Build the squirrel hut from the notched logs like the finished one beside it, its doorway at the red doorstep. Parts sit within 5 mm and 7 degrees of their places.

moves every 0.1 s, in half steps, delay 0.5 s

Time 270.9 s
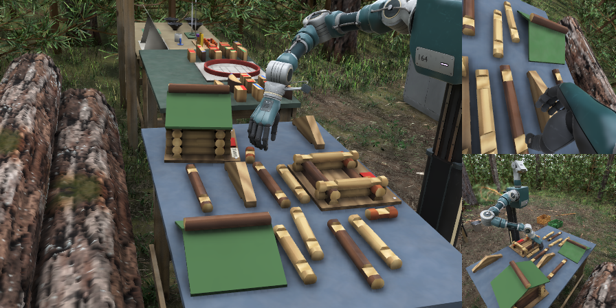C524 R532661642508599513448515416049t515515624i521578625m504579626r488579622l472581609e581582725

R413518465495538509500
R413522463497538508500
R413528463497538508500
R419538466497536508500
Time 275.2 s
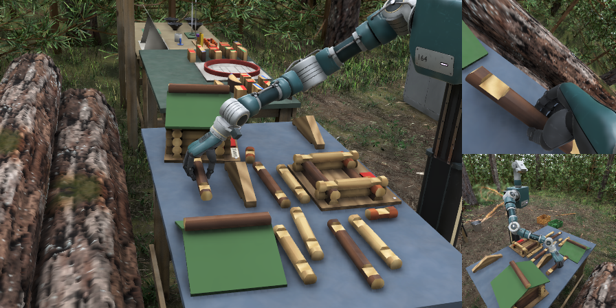C524 R482680621500600500403500477028t516525624i521568626m504567626r488567622l473562610e569612679

R602482479
R600492479500498500500
R590504481
R575514485
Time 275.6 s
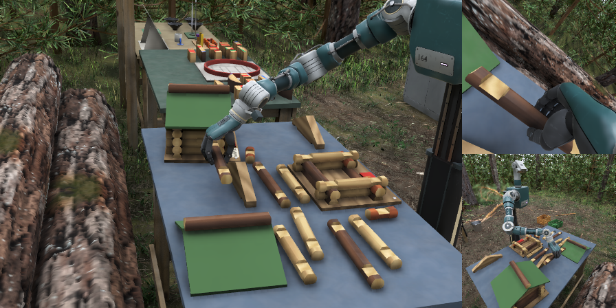C524 R498665618500600500403500477028t516525624i521568626m504567626r488567622l473562610e571610691

R555524487t498522494
R535528492
R518520496
hold
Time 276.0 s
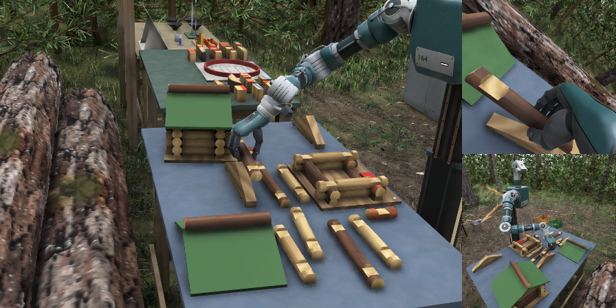C524 R518661613499600500403499476028t516525624i521567625m504567626r488567622l473562610e576613696

hold
hold
B499500500
B493500500
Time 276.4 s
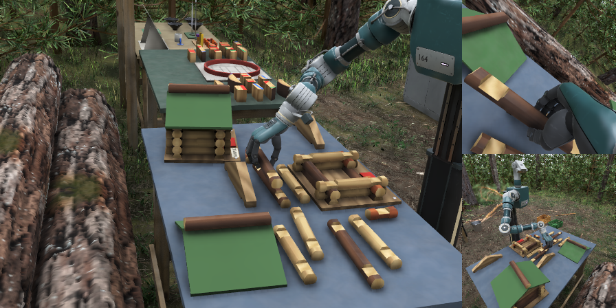C524 R530666611499600500403500476028t515524625i521567625m504567626r488567622l473563610e580617696

R504498500 B481500499
B467500499
B455501498
B446501498
B441501498
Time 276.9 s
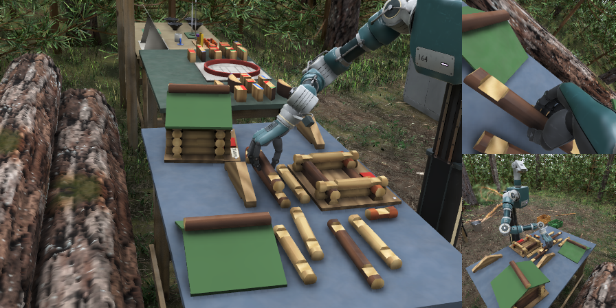C524 R531667611500600501403500476028t515524625i521567625m504567626r488567622l473563610e581617696

B440501499
B442502499
B448501499
B457501498
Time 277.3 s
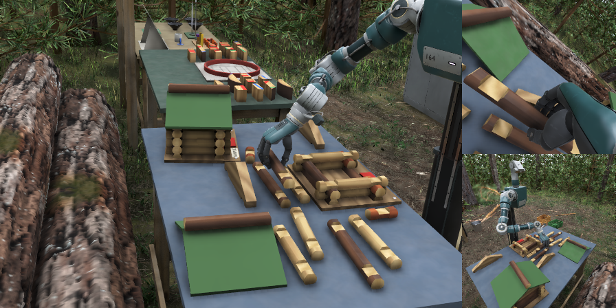C524 R541667617500600501403500476028t515524625i521567625m504567626r488567622l473563610e592617703

B468500499
B480501499
hold
Rt498523493m501493498l501499499
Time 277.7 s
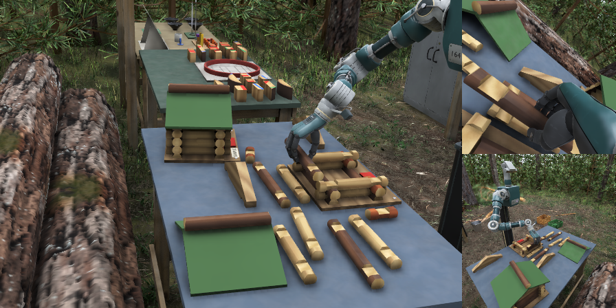C524 R563667630500600500403500477028t515524625i521567625m504567626r488567622l473563610e614617714

hold
hold
hold
Rl500501500
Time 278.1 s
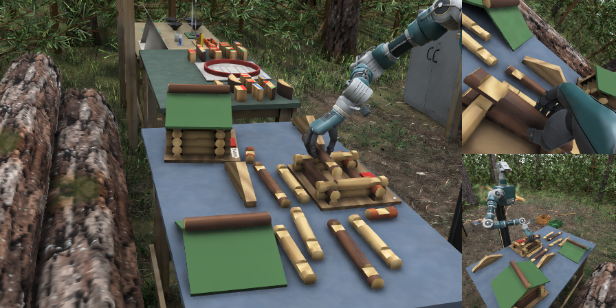C524 R577666637499600500403499477028t515524625i521567625m504567626r488567622l473563610e627617722

hold
hold
hold
hold
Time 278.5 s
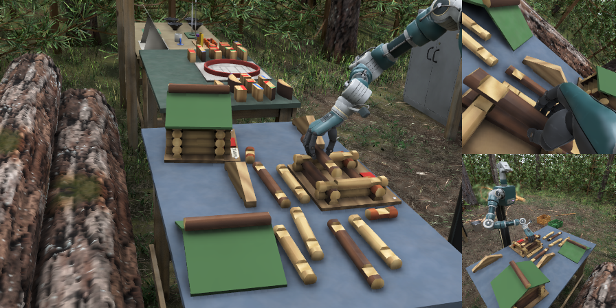C524 R576667636500600501403500477028t515524625i521567625m504567626r488567622l473562609e627617721

R502510498502498500500
R500522496
R497530494502498502500
R498534496502498502500
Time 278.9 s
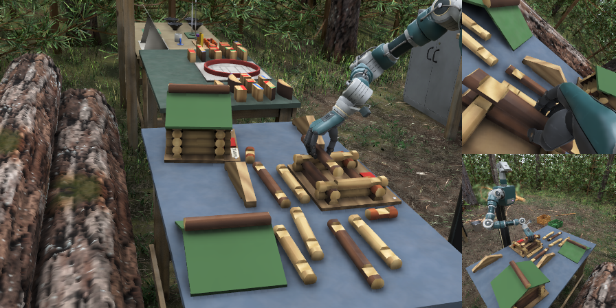C524 R576667637500600501403500477028t515524624i521567625m504567626r488568622l473563609e627617722

R502530498
R504524500
R504516500
R502510500
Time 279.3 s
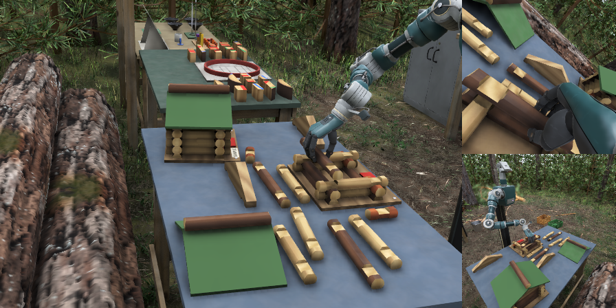C524 R576670637500600501403500476028t515524624i521567625m505567626r488568622l473563609e628618721

R502506500
R502504500t499517496i499491498m500494499r500497499
Rt500506499i500497499m500498499r500499500
Rt500499500i500501500m500501500r500501500l500501500
